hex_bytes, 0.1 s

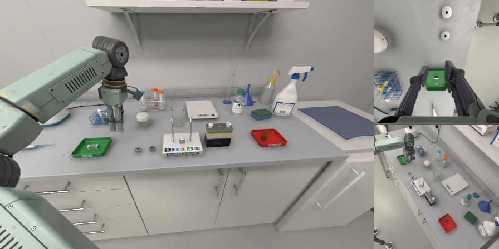R -258 295 433, -19 98 -2, 7 0 -100, 36. Base. Camera 420, 0 57 82, 100 0 0

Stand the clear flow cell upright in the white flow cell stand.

6FE8018A67FE79D81BB21800800800
